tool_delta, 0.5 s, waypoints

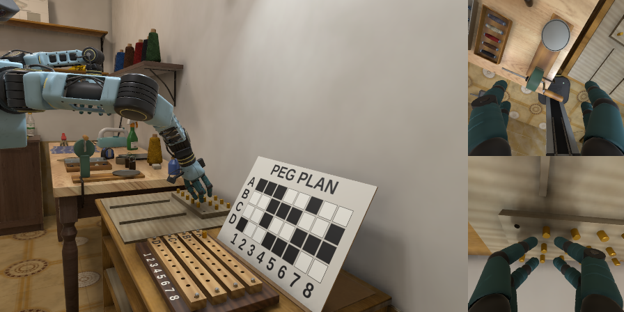R -101 314 1105, 35 90 26, -59 0 80, 23, tips 19 -20 131, 19 20 131, -19 19 131, -19 -19 131. L -572 43 1338, 0 100 0, 84 0 -55, 112, tips 19 66 131, 19 -66 131, -19 -66 131, -19 66 131. Base. Camera 383, 1 15 99, 100 -4 0

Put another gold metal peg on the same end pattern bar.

R508500516t500500500i500500500m500500499r500501500 L500500500501500500500 B500500500
